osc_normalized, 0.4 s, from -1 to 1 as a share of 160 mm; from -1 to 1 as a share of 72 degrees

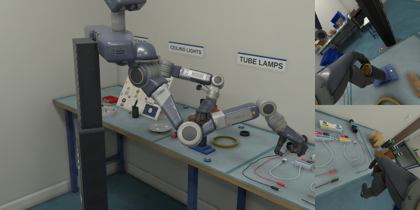R 585 -500 193, 0 1 -100, 92 -40 0, 34, tips 15 13 111, 15 81 112, 7 43 74, -10 40 66, -21 39 59. L 469 52 137, 1 -3 -100, 87 49 -1, 40, tips 16 -20 124, 23 -75 125, 6 -76 125, -10 -43 56, -22 -41 51. Base. Camera -346 -1639 858, 30 90 -31, 95 -32 0

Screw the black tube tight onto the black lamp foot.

[0.000, 0.000, 0.000, 0.000, 0.000, 0.000, 0.28, 0.000, 0.000, 0.000, 0.000, 0.000, 0.000, 0.000, 0.000, 0.000, 0.000, 0.000, 0.000, 0.000, 0.000, 0.000, -0.007, 0.001, -0.018, 0.001, 0.000, -0.007, 0.12, 0.029, 0.127, 0.027, 0.004, -0.076, 0.012, -0.002, -0.062, 0.013, 0.000, 0.000, 0.000, 0.000, 0.000, 0.000, 0.000, 0.000, 0.000]
